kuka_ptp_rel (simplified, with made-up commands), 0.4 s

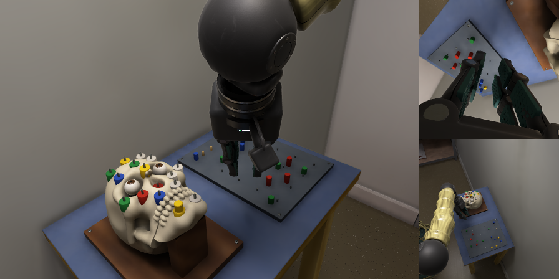R joints 139 18 61 130 -74 -75 138, 525 -3 138, 32 -29 -90, 67 75 0, 23. Torso joints 460. Camera 240 244 414, 71 -46 -54, -57 -82 -5

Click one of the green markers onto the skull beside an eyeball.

PTP_REL {A1 -2.81, A2 4.04, A3 -6.93, A4 4.44, A5 -9.08, A6 3.50, A7 1.93}
